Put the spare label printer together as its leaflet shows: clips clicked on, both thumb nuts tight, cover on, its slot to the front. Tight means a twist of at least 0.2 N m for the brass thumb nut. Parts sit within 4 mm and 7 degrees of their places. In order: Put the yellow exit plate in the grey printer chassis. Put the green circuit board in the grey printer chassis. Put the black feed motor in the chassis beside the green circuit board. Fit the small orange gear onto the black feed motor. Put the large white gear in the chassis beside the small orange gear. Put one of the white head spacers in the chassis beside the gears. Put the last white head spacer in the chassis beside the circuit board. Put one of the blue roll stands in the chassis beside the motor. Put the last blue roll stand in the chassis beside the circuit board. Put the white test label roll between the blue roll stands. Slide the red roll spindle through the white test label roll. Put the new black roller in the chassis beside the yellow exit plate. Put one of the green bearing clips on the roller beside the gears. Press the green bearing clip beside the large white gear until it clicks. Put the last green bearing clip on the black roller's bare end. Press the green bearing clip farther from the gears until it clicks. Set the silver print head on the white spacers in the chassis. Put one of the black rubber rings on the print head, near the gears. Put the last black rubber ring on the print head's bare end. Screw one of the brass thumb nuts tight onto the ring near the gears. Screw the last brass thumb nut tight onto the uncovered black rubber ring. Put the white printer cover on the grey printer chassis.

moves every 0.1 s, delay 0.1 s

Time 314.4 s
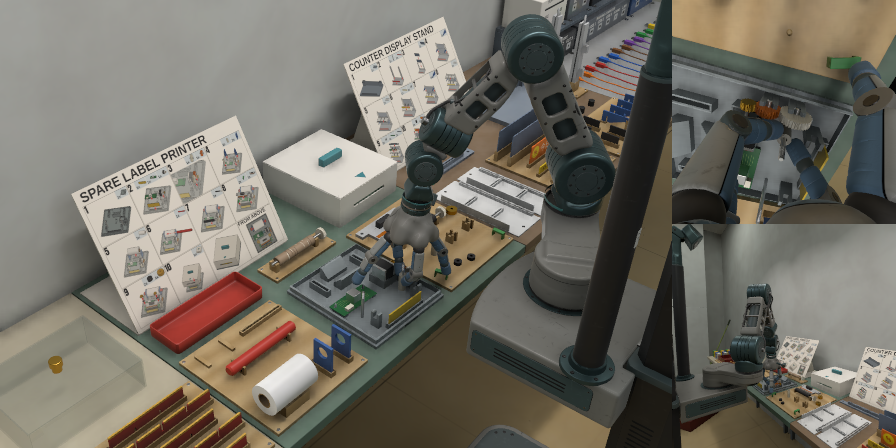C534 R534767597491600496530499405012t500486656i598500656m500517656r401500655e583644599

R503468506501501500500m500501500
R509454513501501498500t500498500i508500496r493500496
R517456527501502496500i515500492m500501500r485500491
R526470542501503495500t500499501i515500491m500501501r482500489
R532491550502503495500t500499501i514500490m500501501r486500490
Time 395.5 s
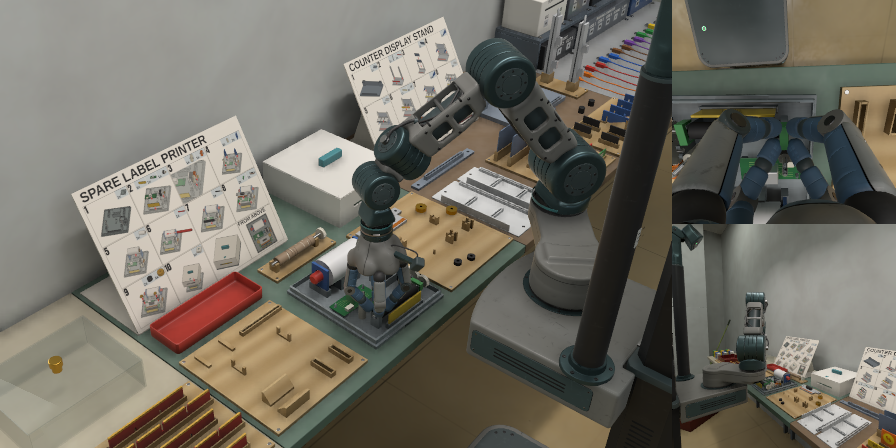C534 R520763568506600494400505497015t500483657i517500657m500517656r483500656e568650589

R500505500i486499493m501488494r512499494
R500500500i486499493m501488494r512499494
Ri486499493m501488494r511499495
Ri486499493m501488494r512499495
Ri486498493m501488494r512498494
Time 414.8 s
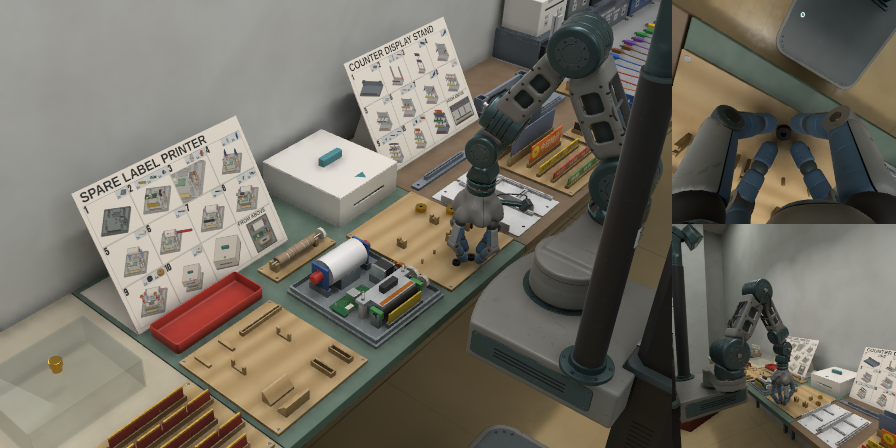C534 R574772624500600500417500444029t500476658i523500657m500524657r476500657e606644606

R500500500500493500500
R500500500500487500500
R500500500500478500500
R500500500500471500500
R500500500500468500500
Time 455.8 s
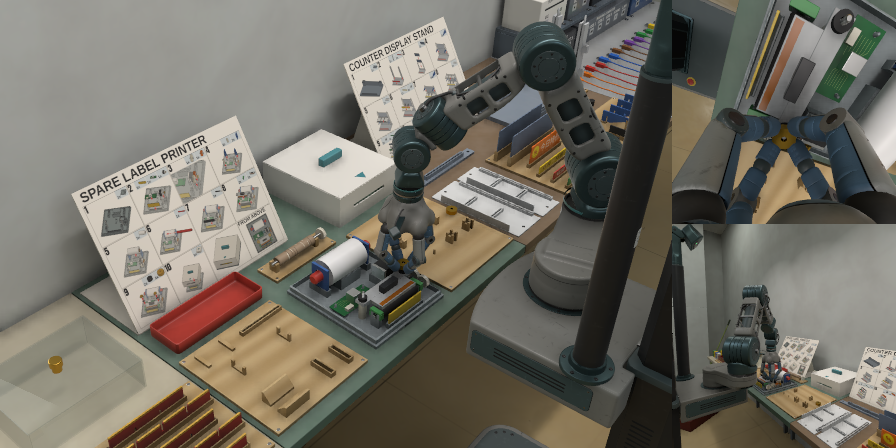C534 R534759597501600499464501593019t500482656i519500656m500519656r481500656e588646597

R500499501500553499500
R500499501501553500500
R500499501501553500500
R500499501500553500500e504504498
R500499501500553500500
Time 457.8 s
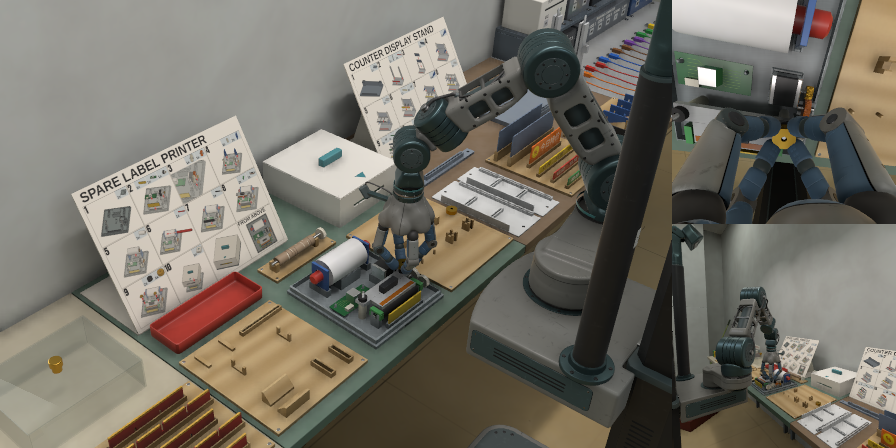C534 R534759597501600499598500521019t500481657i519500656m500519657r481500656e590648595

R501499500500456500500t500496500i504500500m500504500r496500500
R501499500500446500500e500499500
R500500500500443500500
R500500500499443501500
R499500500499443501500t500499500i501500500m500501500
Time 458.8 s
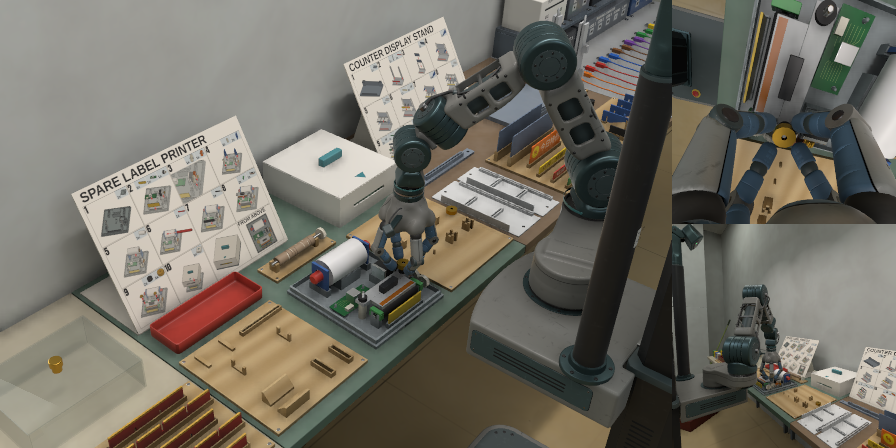C534 R534758597501600499457501590032t500475657i525500657m500525657r475500657e588646596

R499500500499443500500
R500500500499443500500
R501500500500443500500
R500500500500443500500e500499500
R499500500500443500500
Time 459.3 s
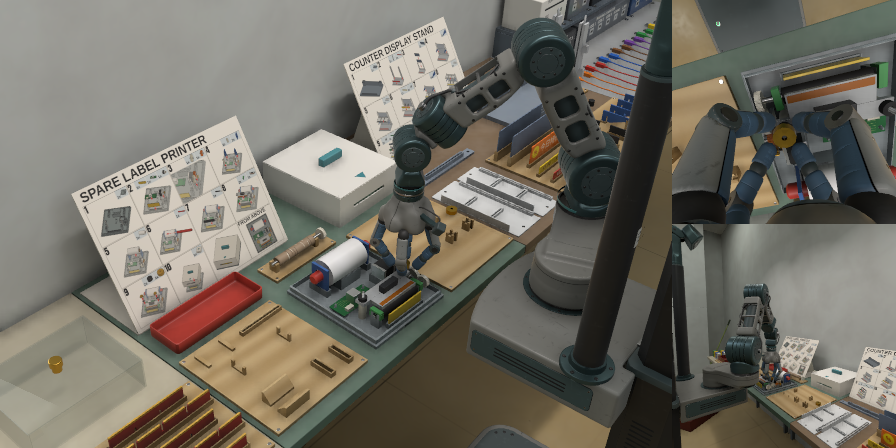C534 R534758597501600499400501509033t500474657i526500658m500526657r474500657e587644597

R500500500500444501500
R500500500500444501500
R500500500500443500500
R500500500500443500500
R500500500500443500500e500499500
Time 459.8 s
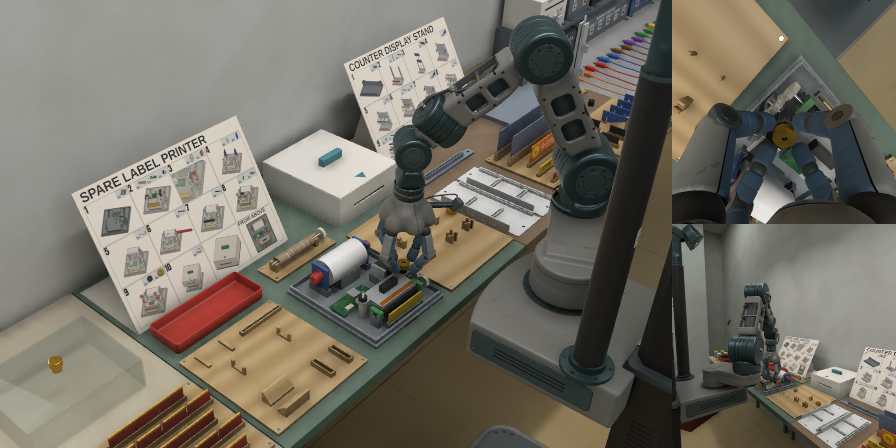C534 R534758597500600499442500419033t500474657i526500658m500526657r474500657e586643598

R500499500500444500500
R500499500500444500500
R500500500500443500500
R500500500500443500500
R501500500500443501500e501502499
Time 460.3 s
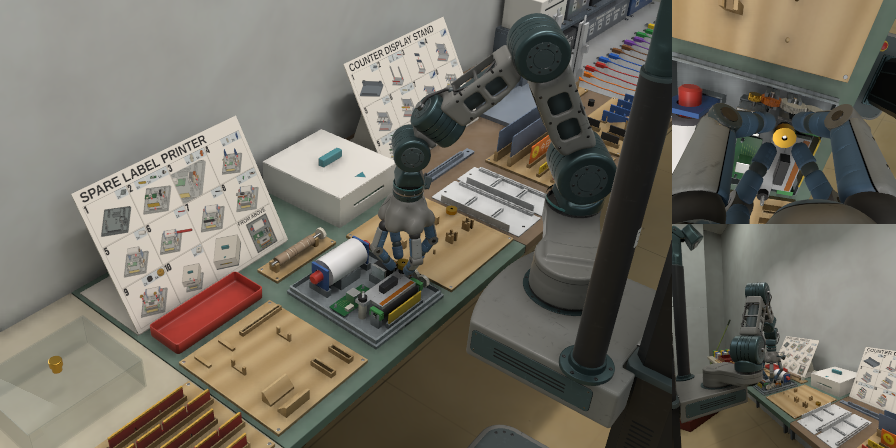C534 R534758597501600499541499409033t500474657i526500658m500526657r474500657e585643598

R500500500499443501500
R500500500499447500500
R499500500500467500500
R500500500500488500500
hold
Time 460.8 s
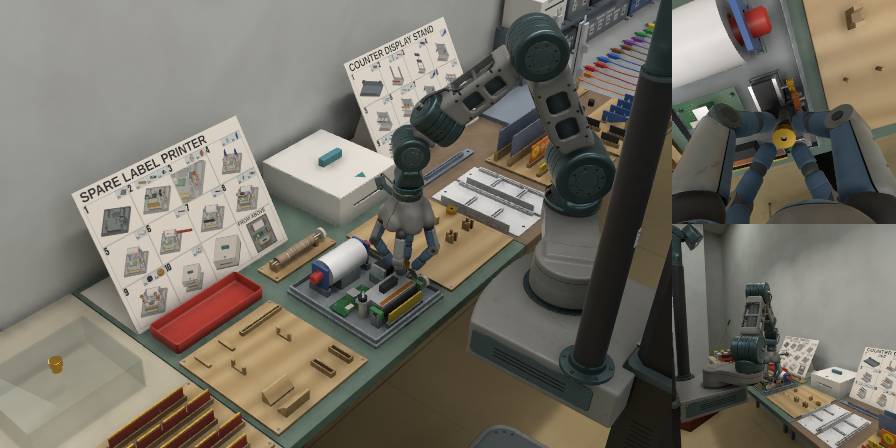C534 R534759597501600499597499476033t500474657i526500658m500526657r474500657e585643598

R500500500500500500500
hold
Rt500505501i494500500m500495501r505500501
R500500500500502500500t500509501m500491501r509500501
Rt500505500i494500499m500495500r504500500
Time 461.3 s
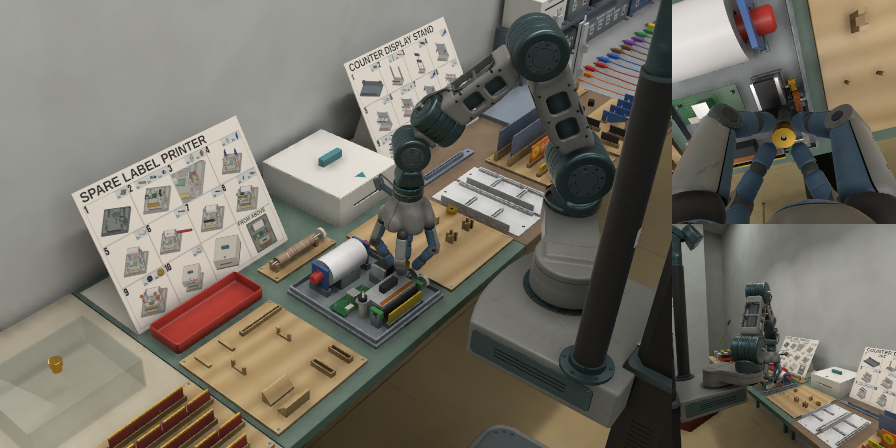C534 R534758597501600499597499478031t500475657i525500658m500525657r475500657e585643598

R500500500500503500500m500497499r503500499
R500500500500506500500t500508496i488500495m500488494r512500494
R500500500500525500500t500514492i479500488m500479488r522500488
R500500500501545500500t500515492i479500488m500478488r522500488
R500499500501555500500t500515492i477500487m500477487r523500487
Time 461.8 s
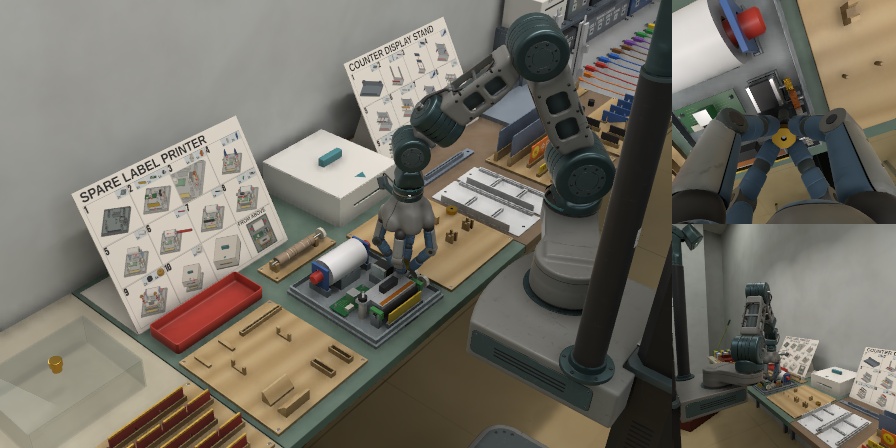C534 R534759597501600499592499461020t500481657i519500657m500520657r480500657e585643598

R500499500500556500500t500517491i475500485m500474484r526500484e504502499
R500499500500556500500t500519490i472500483m500471482r529500482
R500499500500557500500t500520489i470500481m500470481r530500481
R500499500500557499500
R500499500500557499500
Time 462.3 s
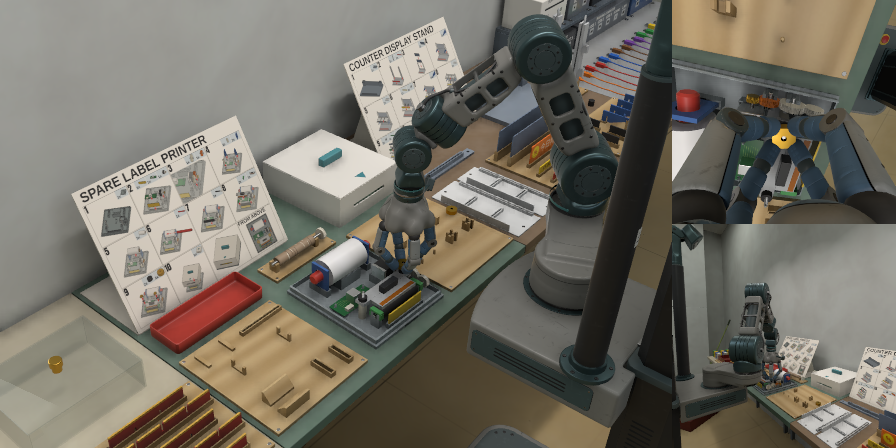C534 R534759597500600499515499401019t500481656i519500657m500519657r481500657e586643598

R500499500501556499500e503503498
R500499500501556499500
R500499500500557500500
R500499501500557500500
R500499500500557500500
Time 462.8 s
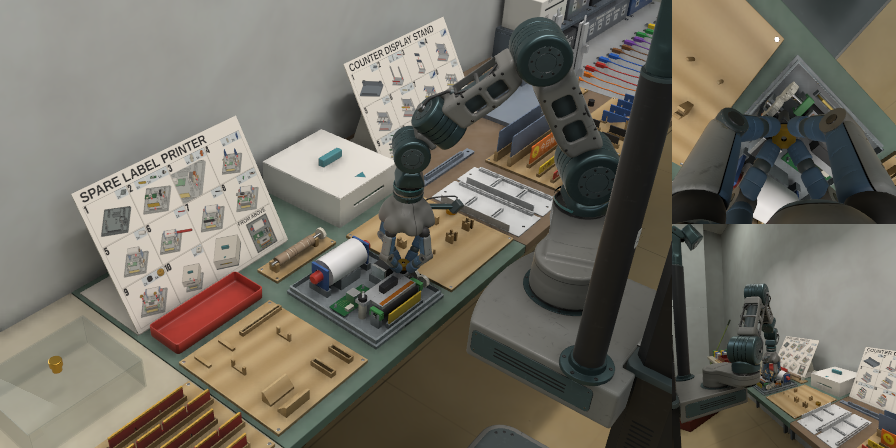C534 R534759597501600499423500437019t500481656i519500657m500519657r481500657e586644598

R500499500500557499500
R500499501500556499500e502503499
R500499501500556500500
R500499500501557500500
R500499500500557499500
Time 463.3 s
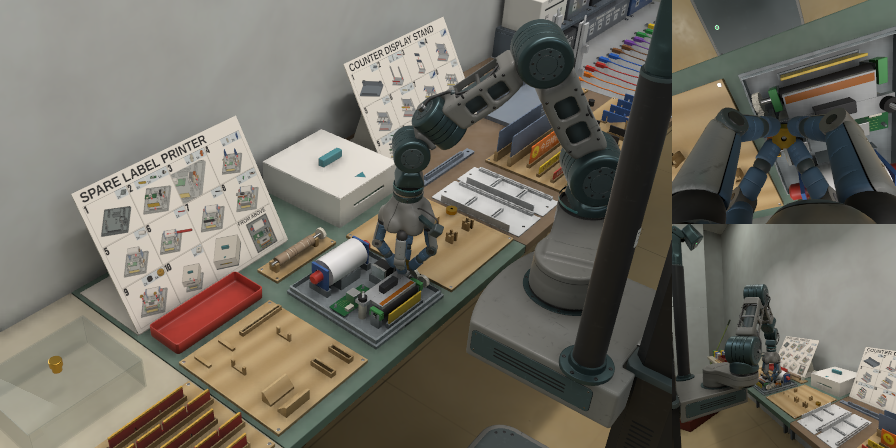C534 R534759597500600499406501534019t500481656i519500657m500519657r481500657e587645597

R500499501500557500500e504503498
R500499501500557500500
R500499500500557500500
R500499500500556499500
R500499500500556500500
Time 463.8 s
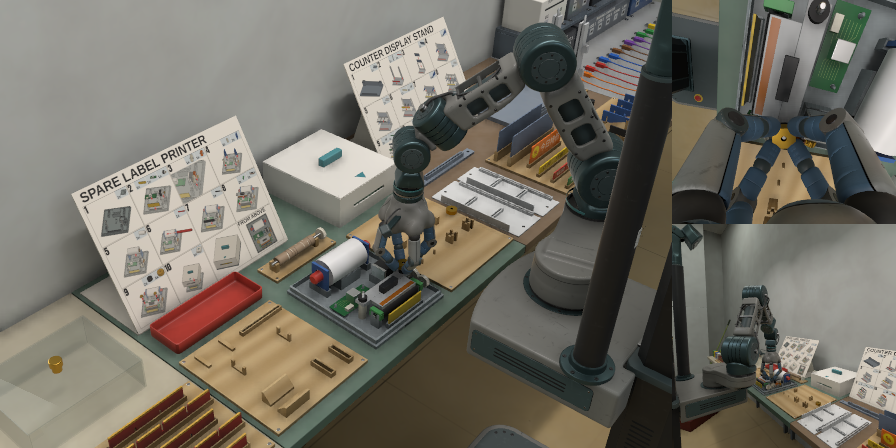C534 R534759597501600499482501598019t500481657i519500657m500519657r481500657e588646596

R500499500501557500500e504503497
R500499500501557500500
R500499500500556500500
R500499500500556500500
R500499500500553500500e504504497
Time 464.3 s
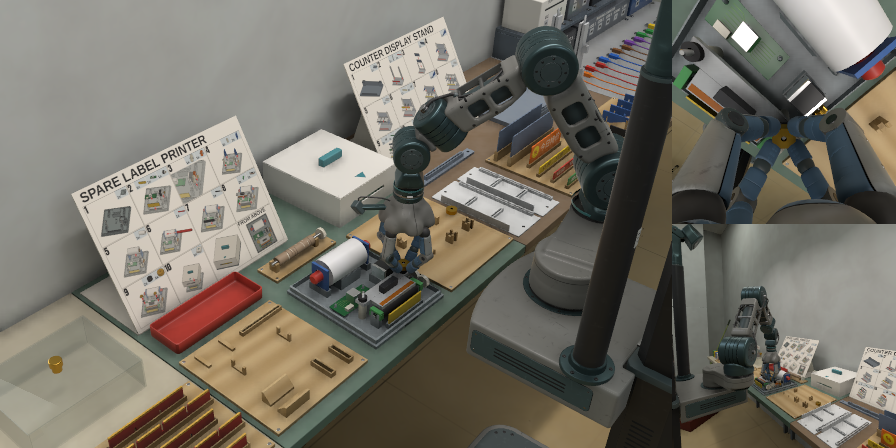C534 R534759597501600500575500566019t500481656i519500657m500519657r481500657e589647595

R500499500500534500500
R500499500500513500500
Rt500517491i473500484m499473484r527500484
Rt500513494i479500488m499479488r522500488
Rt500510495i484500491m500484491r517500491
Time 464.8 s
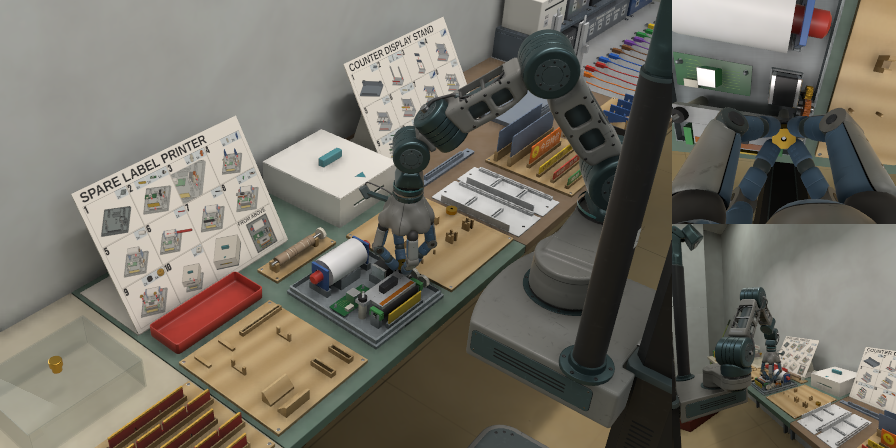C534 R534759597501600499598499520019t500481657i519500657m500519657r481500657e590649595

R500499500500499500500t500504498i494500497m500494497r506500497
R500499500500494500500t500499500i501500500m500501500r499500500
R500499500500475500500t500497500i503500500m500503500r497500500
R500499500500455500500t500496500i504500500m500504500r496500500
R501500500499445500500
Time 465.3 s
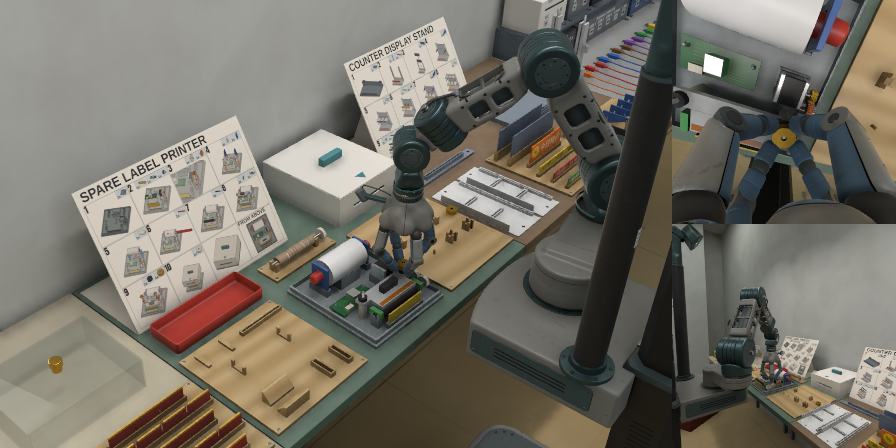C534 R534759597501600500590500544026t500478657i522500657m500522657r478500657e590648595

R500500500499443500500
R500500500500443501500t500499500i502500500m500501500r499500500e500499500
R500500500500443501500t500499500m500501500r499500500
R501500500500444500500t500498500m500501500r499500500
R500500500500444500500i501500500m500501500r499500500
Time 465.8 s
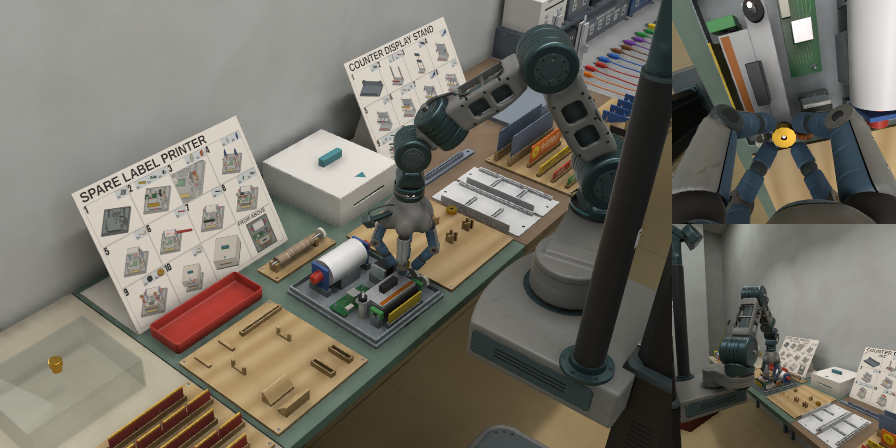C534 R534759597500600500508500600031t500475657i525500657m500525657r475500657e589647596

R499500500499443500500r499500500
R500500500499443500500m500501500
R500500501500443500500e499500500
R500500500500443500500
R501500499500443500500
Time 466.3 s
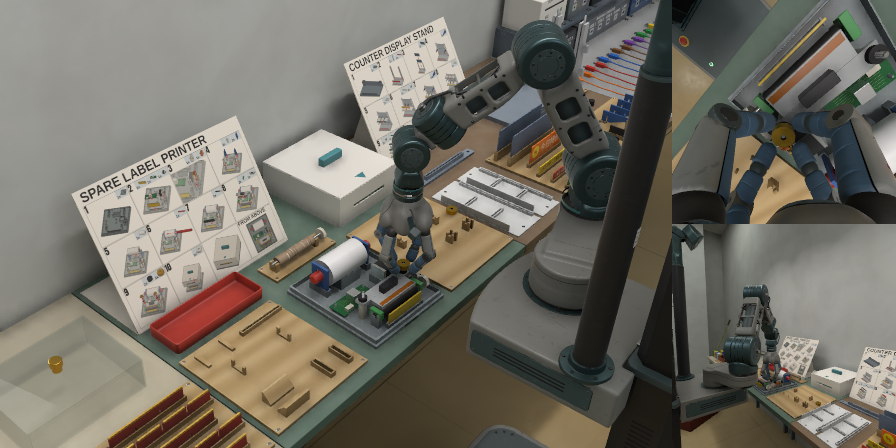C534 R534759597501600499418501557033t500474657i526500657m500526657r474500657e588645597

R500500500500444500500
R500500500500444500500
R500500500500443500500
R499500500499443501500e500500501
R500500500499443500500
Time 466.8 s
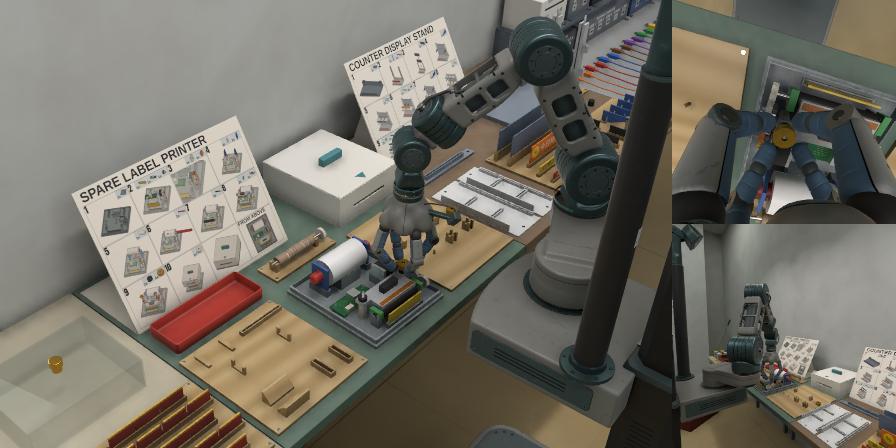C534 R534759597501600499409500458034t500474657i526500657m500526657r474500657e586644598

R501499500500444500500
R500500500500443501500
R499500500500443501500
R501500500500443500500
R500500500500444500500e501501499
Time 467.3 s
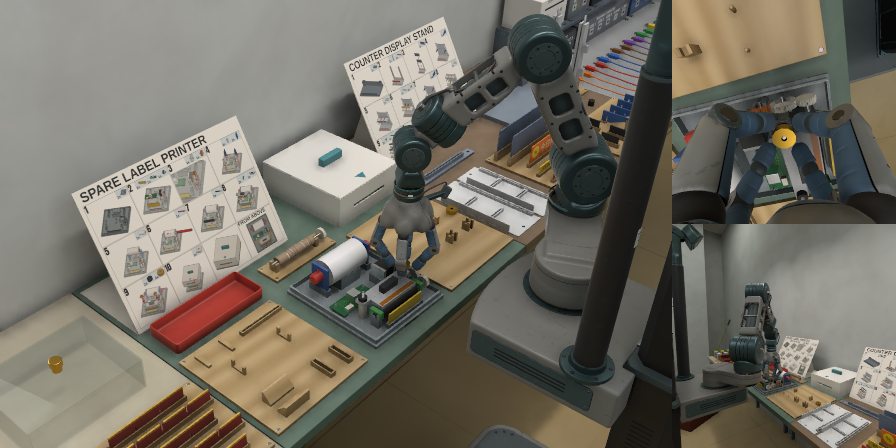C534 R534759597500600499490499400034t500474657i526500657m500526657r474500657e586643598

R500500500500444500500
R501499500500443501500
R500500500500443501500
R499500500500443500500
R500500500500447500500
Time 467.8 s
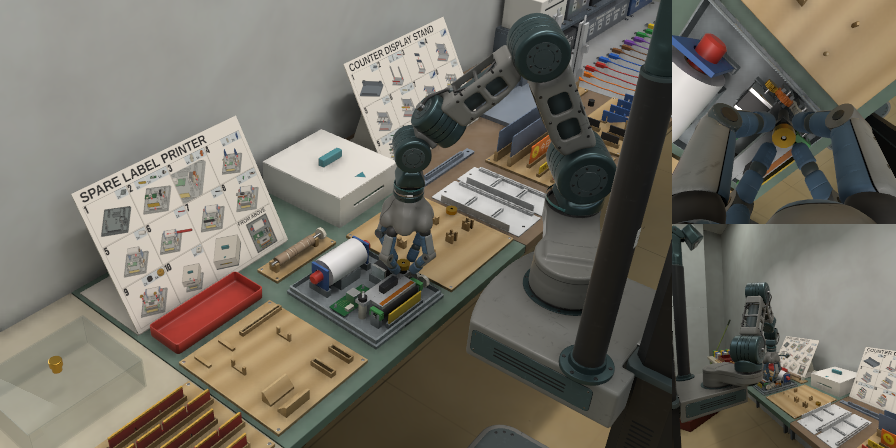C534 R534759597501600499581499441034t500474657i526500657m500526657r474500657e585643598

R500500500500467500500
R500500500500488500500
R500500500500498500500
hold
hold
hold
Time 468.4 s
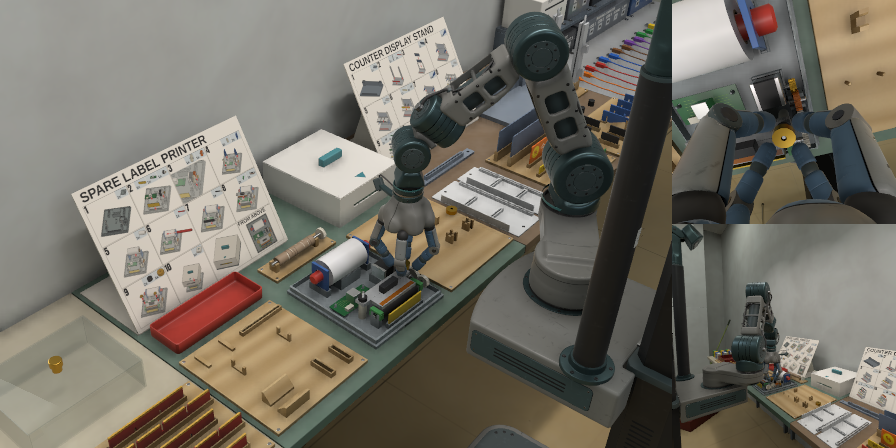C534 R534759597501600500598499478034t500474657i526500657m500526657r474500657e584642598

hold
hold
R500501500
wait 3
R500500500500501500500t500509500i496500500m500496500r505500500
R500500500500502500500
R500500500500503500500t500504500i496500500m500496500
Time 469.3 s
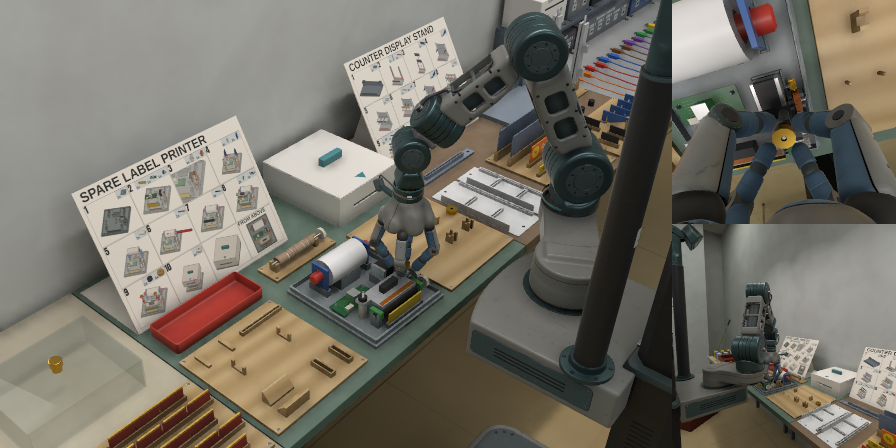C534 R534759597501600500597499477031t500476657i525500657m500525657r475500657e584642598

R501500500500506500500t500498500i496500500m500496500r505500500
R501500500500524500500i495500500m500501500r501500500
R501500500500544500500t500507497i494500497m500494497r506500497e503503499
R500500501500554500500t500515493i482500490m500482490r519500490
R500500500500556500500t500521489i472500482m500471483r529500482
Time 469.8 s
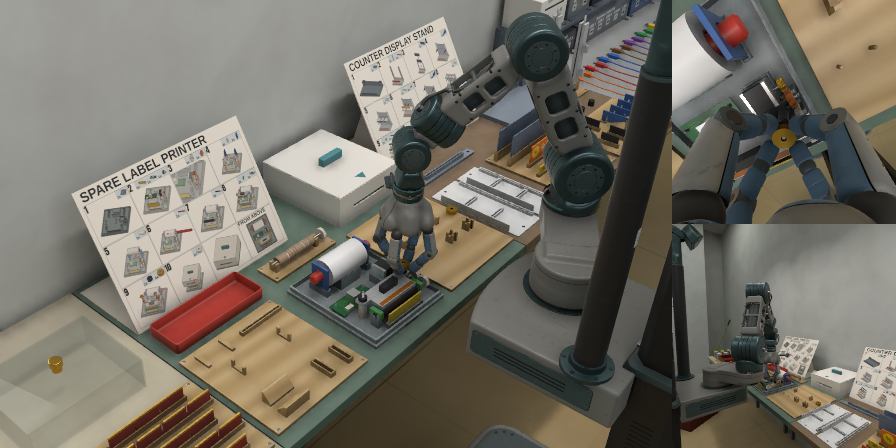C534 R534759597501600499584499445024t500479657i520500658m500522657r479500658e585643598

R500499500500556499500t500521488i471500481m500471482r531500480
R500499500500555499500t500520489i472500482m500472483r530500481
R500499500501555500500e503503498
R500499500501556500500
R500499500500556500500
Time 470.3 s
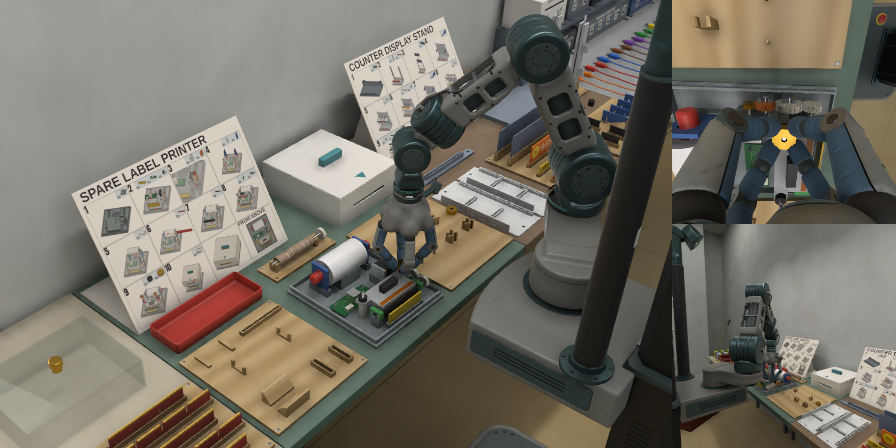C534 R534759597501600500497500400019t500482656i519500656m500519656r481500656e586643598

R500499500500556499500
R500499500500556499500
R500499500500556500500
R500499500500555500500e504503498
R500499500500555500500
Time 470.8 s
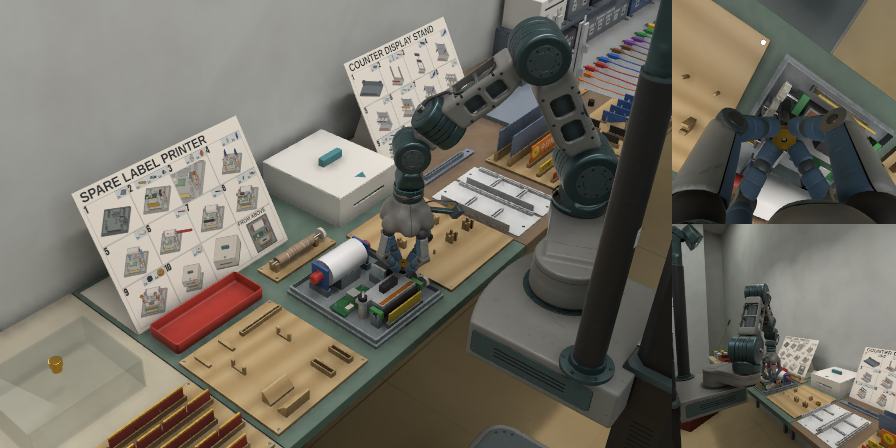C534 R534759597501600500413500450019t500482656i519500656m500519656r481500656e586644598

R500499500500556500500
R500499501500554499500
R500499501500544499500
R500499501500533500500
R500499501500528500500
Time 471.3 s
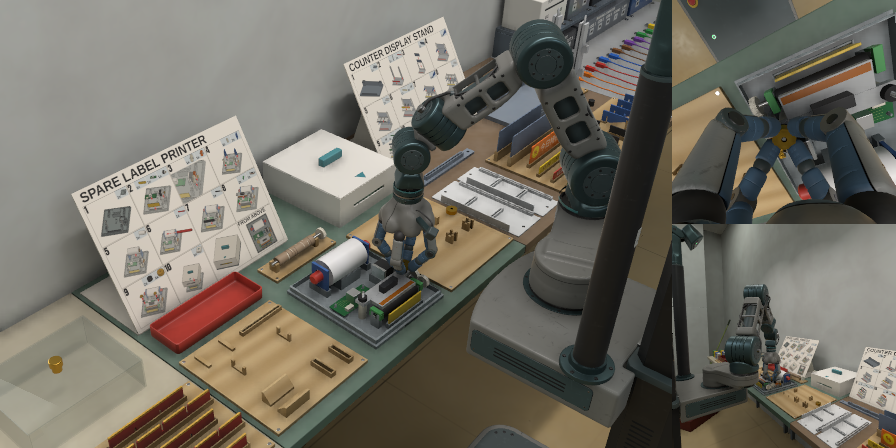C534 R534759597501600500412501547019t500482656i519500656m500519656r481500656e587645597

R500499501500527500500
R500499501500527500500e503503499
R500499501500526500500
R500499501500526500500
R500499501500527500500
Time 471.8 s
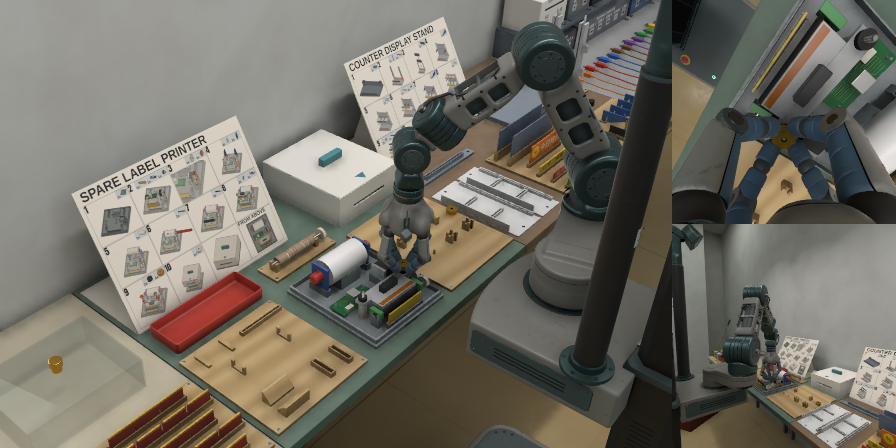C534 R534759597501600499440501580019t500482656i519500656m500519656r481500656e587646597

R500499501500527500500
R500499501500527500500
R500499501500527500500
R500499501500527500500
R500499501500527500500
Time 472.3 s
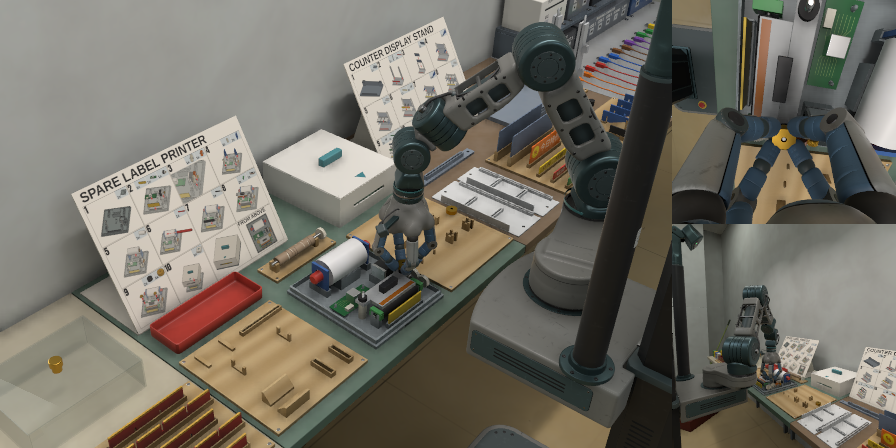C534 R534759597501600499485501599019t500482656i519500656m500519656r481500656e588646597

R500499501500525500500e505504497
R500499501500519500500
R501499501501514500500
R500500500500495500500
hold
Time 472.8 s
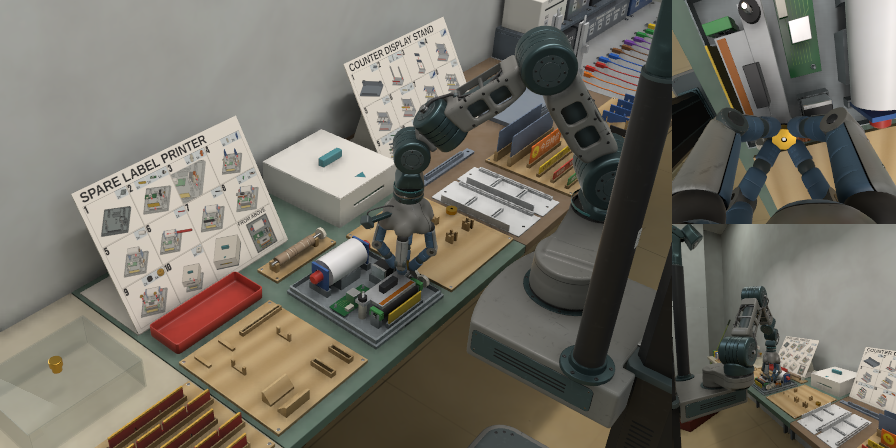C534 R534759597501600499523500597019t500482656i519500656m500519656r481500656e589647596

hold
hold
hold
R500500500500510500500
R500500500500520500500
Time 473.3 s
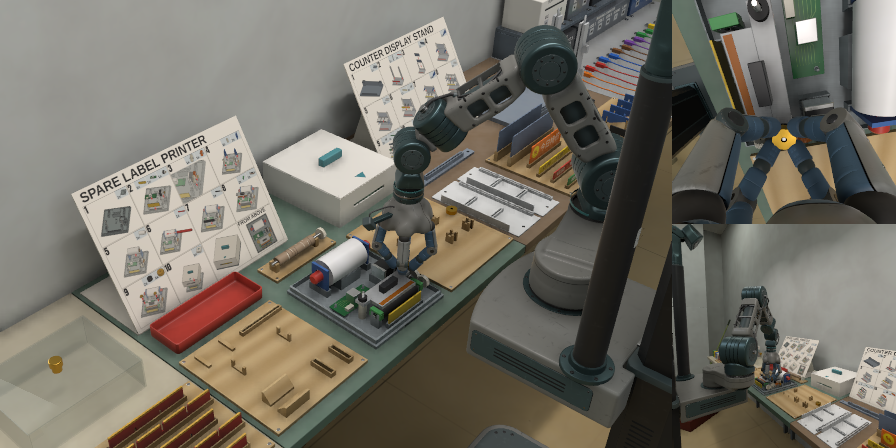C534 R534759597500600499520501598019t500482656i519500656m500519656r481500656e589647596

R500499500500525500500
R500499500500525499500
R500500500500525499500i473500483
R501500500500524500500
R501499500500516500500
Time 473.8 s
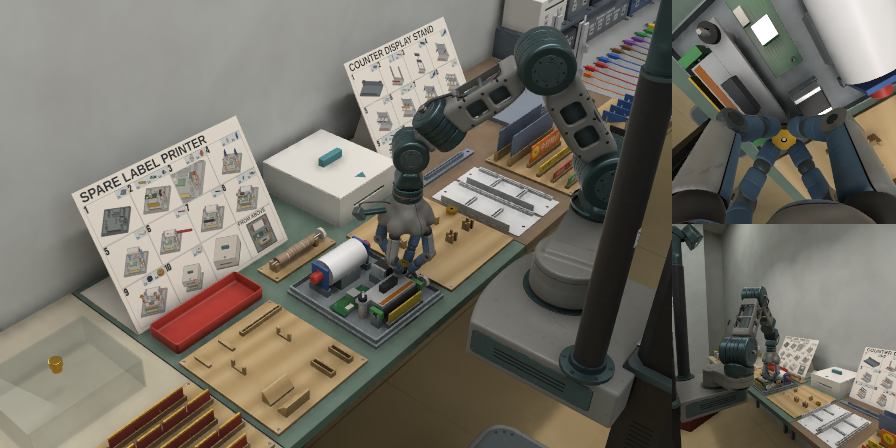C534 R534759597501600499556500583019t500482656i519500656m500519656r481500656e588648596

R501500500500507500500
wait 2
Rt500515492i479500488m500478488r523500487
Rt500505498i493500497m500492497r508500497
Rt500499500i501500500m500501500r499500500
R500500500t500497500i503500500m500503500r497500500
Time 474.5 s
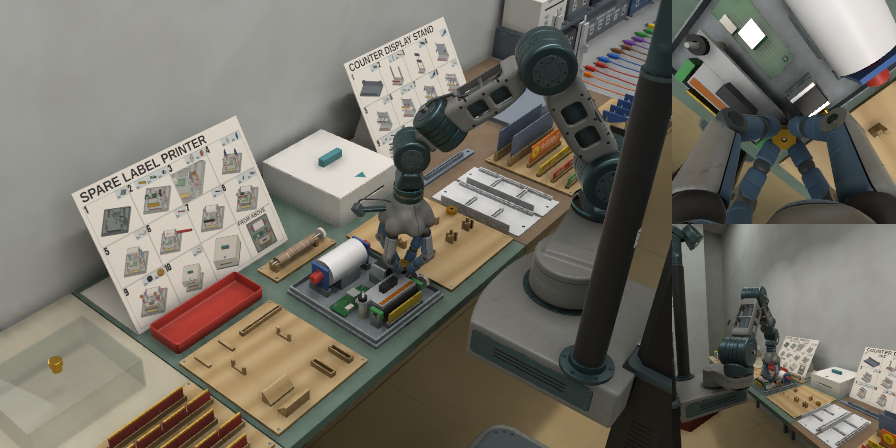C534 R534759597501600499563500578020t500481657i520500657m500520656r480500657e589647596

R500500500t500496500i504500500m500505500r495500500
hold
Rt500497500m500501500
Rt500497500i503500500m500501500r497500500
R500498500m500502500
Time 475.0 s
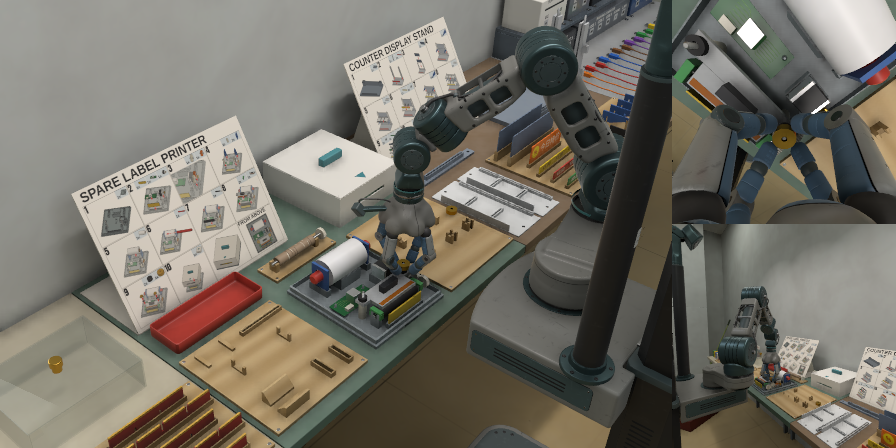C534 R534759597501600499564500577030t500476657i524500657m500525656r475500657e589648596

R500490501500499500500t500498501m500502501
R502482505500495500500i502500501m500502501
R511483524500483500500t500499501
R520489543500470500500r499500500
R524495551500461500500
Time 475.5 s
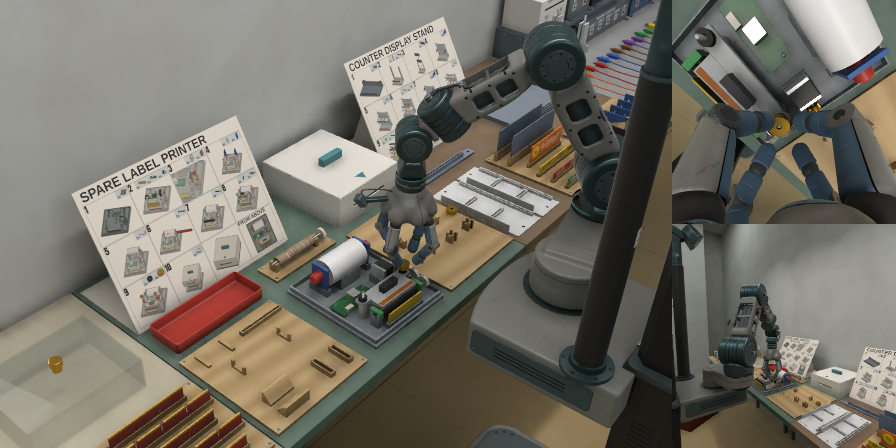C534 R536754601501600499555500583035t500473658i527500657m500527657r473500657e593645597

R523499548500456500500
R521501545500455500500e513501512
R520500543500455500500
R520500541500455500500
R518500540501455500500
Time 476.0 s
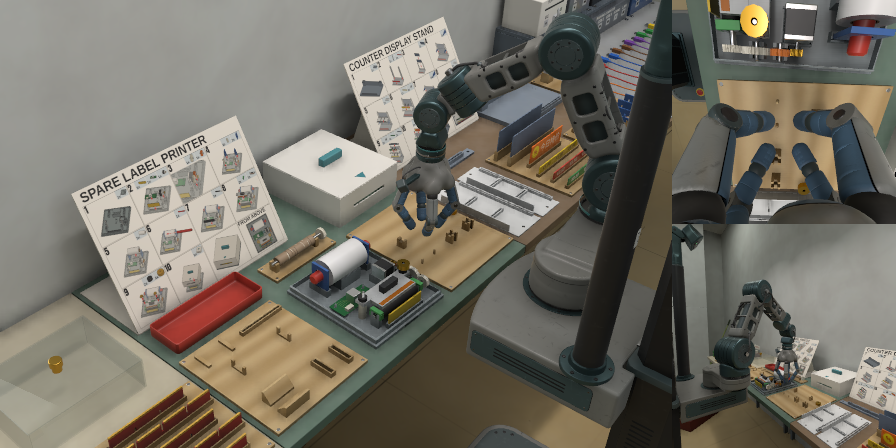C534 R548753626500600499481501598035t500473658i528500658m500527657r473500657e601644604

R518500540501455500500
R519500540500455500500
R520500542500455500500
R521501544501455500500
R522504547501456501500e507511519
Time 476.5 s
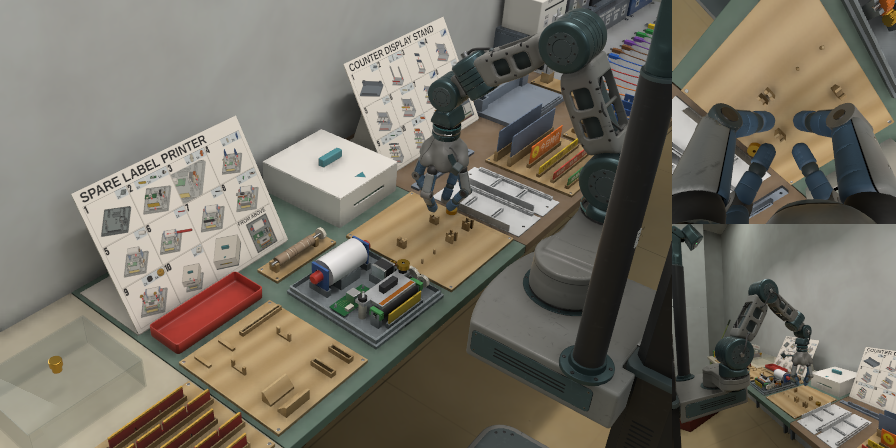C534 R558753648500600499415501553035t500473658i528500658m500527657r473500657e604645612

R522507548501459500500
R518513536501470500500
R509516520501482500500
R503511507501492500500
hold
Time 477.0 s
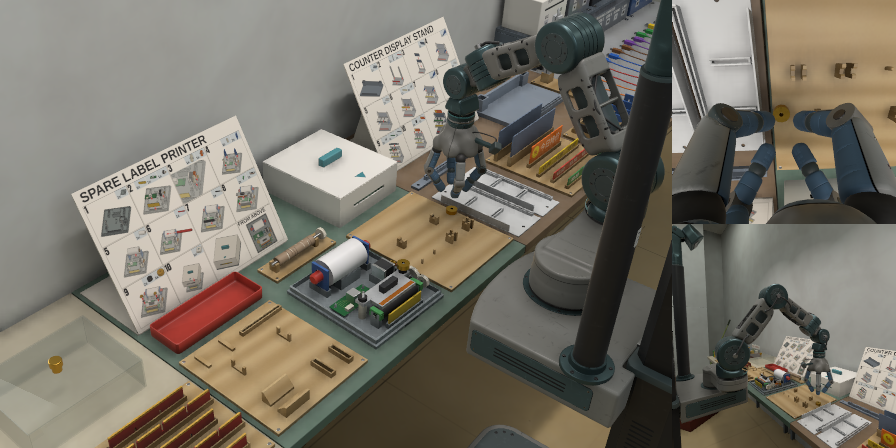C534 R568758667500600499400500494035t500473658i528500658m500527657r472500657e605651622

hold
hold
hold
R500501500t500498500i501500500m500502500r499500501
R500503499
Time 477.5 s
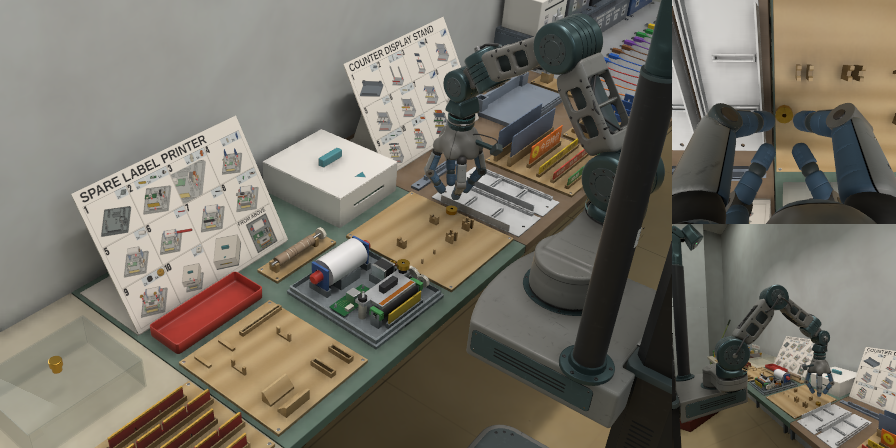C534 R568759668500600500400500492035t500473658i528500658m500527657r472500657e605651623

R500505499r499500500
R500505499i501500500
R500505499
R500506499
R499506499
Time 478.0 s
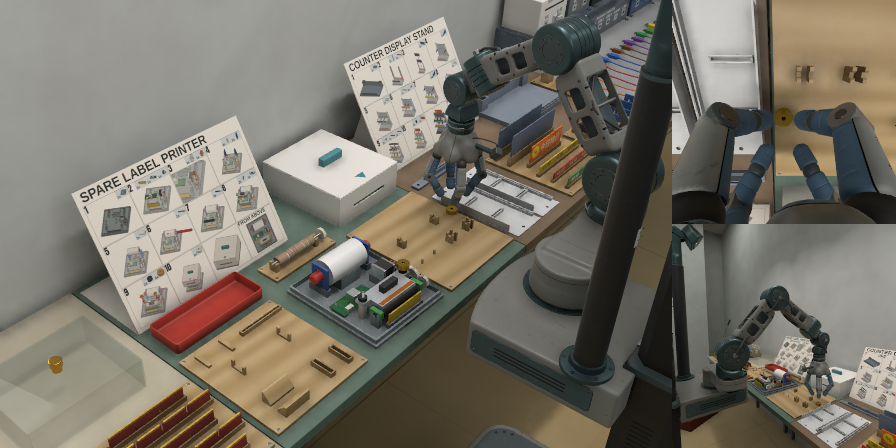C534 R568761667500600500400500493039t500471658i529500658m500529657r471500657e605652623

R499506499
R500506499
R500505499
R500505500
R500506500
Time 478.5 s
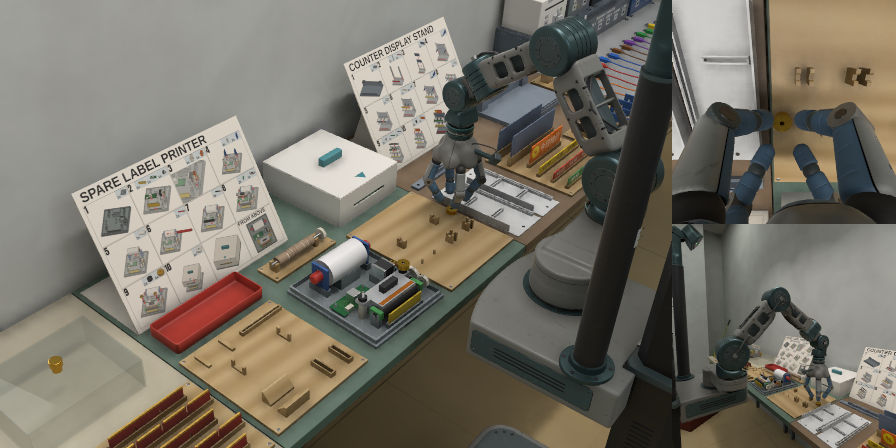C534 R568764667500600500400500493039t500471658i529500658m500529657r471500657e604653624

R500506500
R500506499
R500506499
R500506500
R500505500
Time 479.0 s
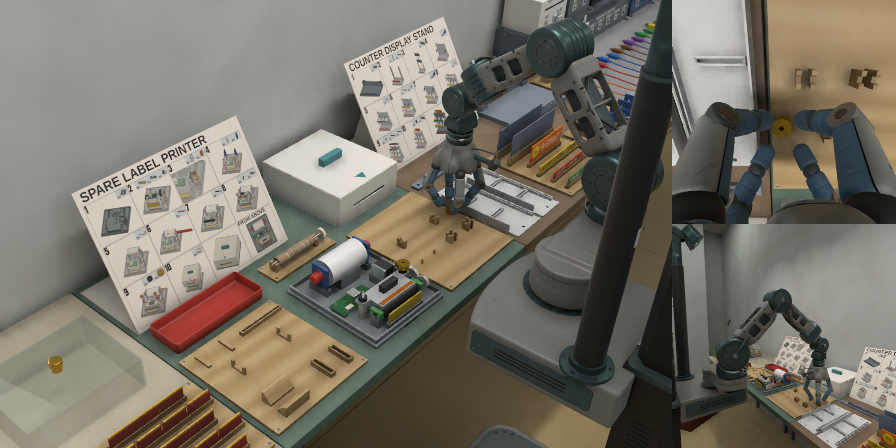C534 R568767667500600500400500493039t500471658i529500658m500529657r471500657e603654625

R500505500
R500506500
R500506500
R500506500
R500506500
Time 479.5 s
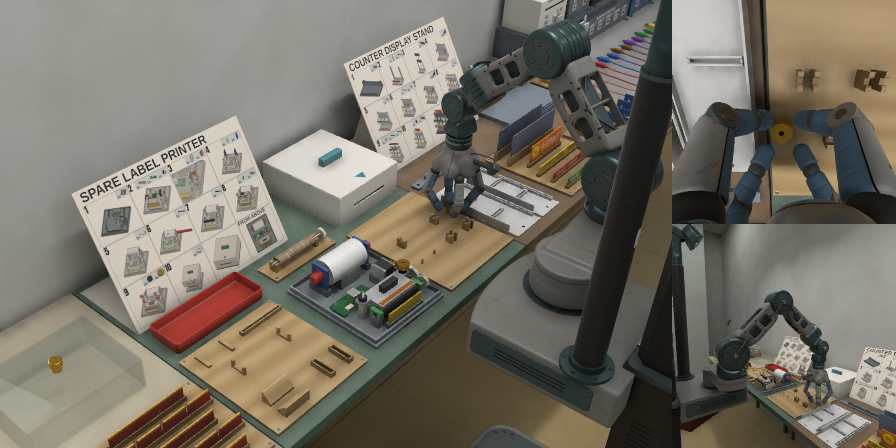C534 R568771667500600500400500493039t500471658i529500658m500529657r471500657e601656627

R500506500
R500504500
R500502500
hold
hold
R501500501t500503500i497500500m500498500r502500500
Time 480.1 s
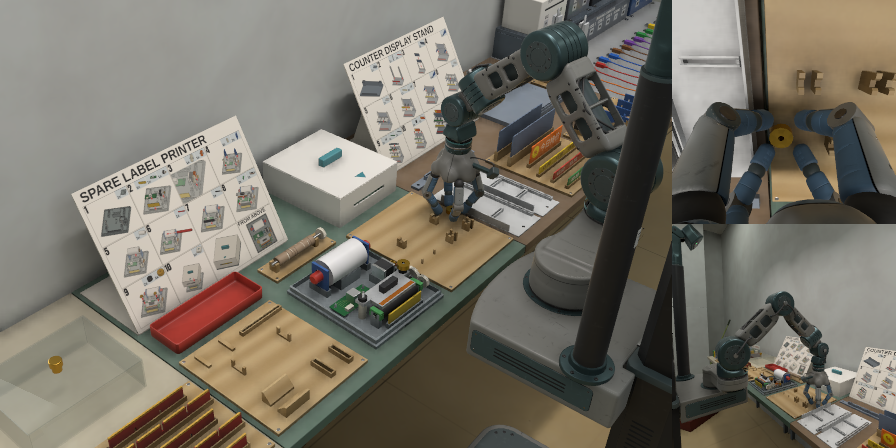C534 R568773667500600500400500493039t500471658i529500658m500529657r471500657e601657627

R502500502t500506500i494500500m500490500r510500500
Rt500506500
Rt500506500i494500500m500495500r505500500
Rt500505500i494500500m500497500r503500500
R500499500t500504498i494500497m500494497r506500497
